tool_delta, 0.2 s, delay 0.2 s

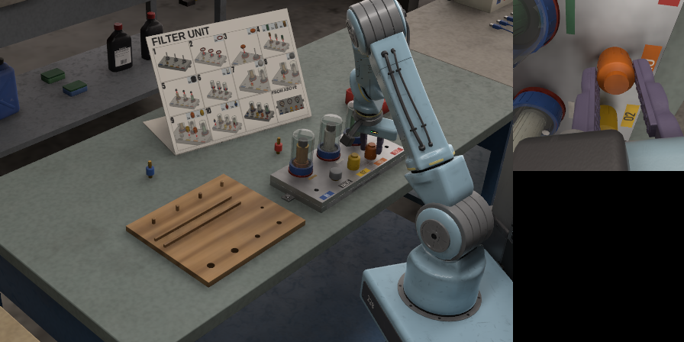R 308 1009 1676, 8 98 18, 91 0 -42, 28. Base. Camera 1918, 2 55 84, 100 -4 0

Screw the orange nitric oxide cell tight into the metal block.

R500499500500499501510 B500500500
